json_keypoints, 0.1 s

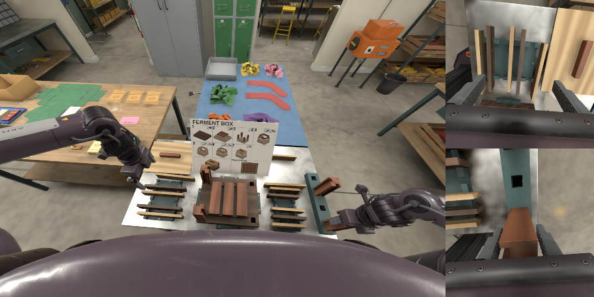R 217 -462 125, 0 0 -100, -6 -100 0, 54. L 389 307 207, 0 0 -100, 100 -7 0, 110. Base. Head 0 55. Camera 126 -1 765, 57 0 -82, 0 -100 0
{"right": {"points": [216.7, -462.0, 244.9, 219.5, -424.8, 125.1, 214.7, -498.4, 124.8]}, "left": {"points": [389.8, 307.1, 327.2, 454.3, 302.9, 207.0, 324.6, 311.6, 207.3]}, "base": [0.0, 0.0, 0.000], "head": [-0.001, 0.961]}

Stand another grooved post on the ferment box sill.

{"right": {"points": [217.0, -460.5, 245.3, 218.4, -444.3, 125.2, 216.2, -478.0, 125.4]}, "left": {"points": [390.2, 307.1, 326.9, 454.6, 302.8, 206.7, 324.9, 311.5, 207.2]}, "base": [-0.1, -0.2, 0.000], "head": [0.001, 0.961]}
